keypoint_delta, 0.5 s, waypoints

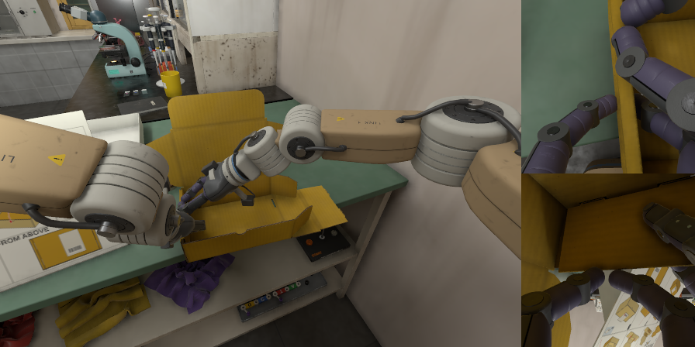R -168 374 377, -77 62 11, -14 0 -99, 3, tips 0 -11 146, 0 8 144. L -178 421 332, -13 82 56, 97 0 22, 5, tips 0 23 145, 0 2 146. Base. Head -12 38. Camera 463, 0 62 79, 100 0 0

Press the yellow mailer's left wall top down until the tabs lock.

R502517501504505507502505493t500500500i500507505 L498500500498500500508500502t500492497i500507497 B500500500 E502500
